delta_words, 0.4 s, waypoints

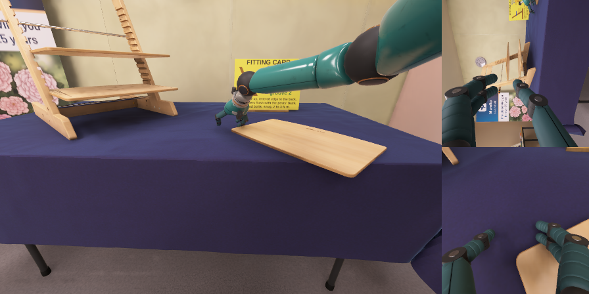R 34 208 737, -21 71 68, 96 4 26, 68, tips 0 -43 145, 12 42 147, -12 43 147. L -440 25 16, 9 1 100, -5 100 -1, 25, tips 0 4 152, 12 -38 147, -12 -38 147. Base. Head -46 23. Camera 236, 0 40 92, 100 0 0

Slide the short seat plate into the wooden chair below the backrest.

R down 3 near 1 tipaway 0 open 1t500500500i500500500m500499499 L right 0 open 1t500499500i500500500m500500500 B497506500 E500501
